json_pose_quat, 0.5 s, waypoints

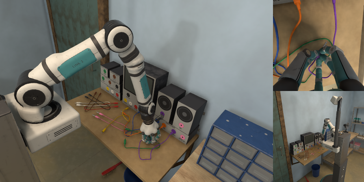R 524 -232 38, 14 -15 -98, -90 -43 -6, 8, tips 0 -9 146, 17 -5 146, 7 9 146, -8 14 146, -13 -5 146. Base. Camera -96 -623 853, 63 55 -55, 69 -72 7
{"arm": {"position": [0.524, -0.232, 0.038], "rotation": [0.025, 0.841, -0.532, 0.100], "gripper": 0.008, "thumb": [0.000, -0.009, 0.146], "index": [0.017, -0.005, 0.146], "middle": [0.007, 0.009, 0.146], "ring": [-0.008, 0.014, 0.146], "little": [-0.013, -0.005, 0.146]}, "base": [0.000, 0.000, 0.000]}

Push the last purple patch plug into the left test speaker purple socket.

{"arm": {"position": [0.528, -0.230, 0.018], "rotation": [0.012, 0.906, -0.409, 0.105], "gripper": 0.000, "thumb": [0.000, 0.005, 0.137], "index": [0.000, 0.000, 0.134], "middle": [-0.005, -0.007, 0.133], "ring": [0.003, -0.004, 0.133], "little": [0.006, 0.002, 0.133]}}
